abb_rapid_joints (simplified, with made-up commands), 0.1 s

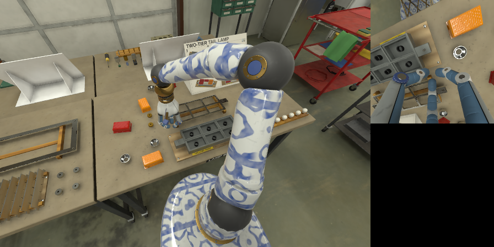R joints 36 31 62 110 -31 64 -5, 448 79 980, -7 -4 -100, 71 70 -8, 16, tips 0 -16 147, 14 8 146, -14 8 146. Torso joints 530. Base. Camera 13 132 1547, 59 -16 -79, -26 -97 0
MoveAbsJ [36.2,30.5,62.1,110.1,-30.8,63.5,-5.0], v10, fine, tool0;
g_MoveTo 15.7;
Set_thumb [0.0,-15.7,146.6];
Set_index [13.8,8.0,146.1];
Set_middle [-13.8,8.0,146.1];
Set_torso [530.3];
Set_base [0.0,0.0,0.0];

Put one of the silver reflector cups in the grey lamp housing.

MoveAbsJ [39.1,34.0,70.9,110.2,-31.8,61.2,5.4], v400, fine, tool0;
g_MoveTo 15.9;
Set_thumb [0.0,-15.8,146.5];
Set_index [14.0,8.4,146.2];
Set_middle [-14.0,8.4,146.2];
Set_base [0.1,0.2,0.0];
